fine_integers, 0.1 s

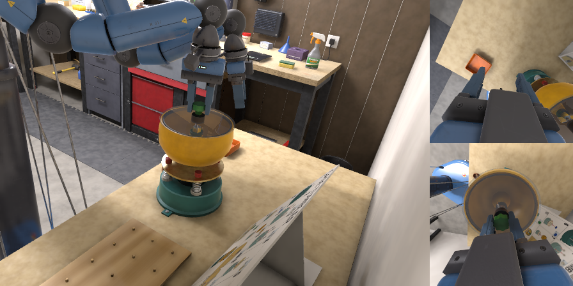R 518 175 271, 0 0 -100, 91 41 0, 32. L 523 407 233, 24 10 -97, 39 -92 1, 70. Camera 904 -464 572, -40 79 -47, 85 51 12
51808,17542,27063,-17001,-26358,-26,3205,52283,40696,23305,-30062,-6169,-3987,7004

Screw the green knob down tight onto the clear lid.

51832,17554,27027,-22788,-21560,-40,0,52296,40692,23296,-30062,-6169,-3985,7004
